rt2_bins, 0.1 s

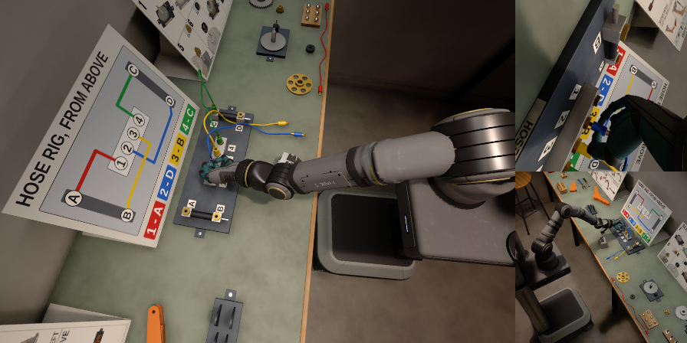R 675 -2 878, 50 -74 -45, 84 54 4, 5, tips 14 26 90, 17 49 92, 6 38 53. Base. Camera 538 267 1476, 2 -38 -92, -100 -9 1

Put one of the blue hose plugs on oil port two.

0 127 128 130 127 130 128 218 128 126 129 128 132 128 128 128 129 128 128 128
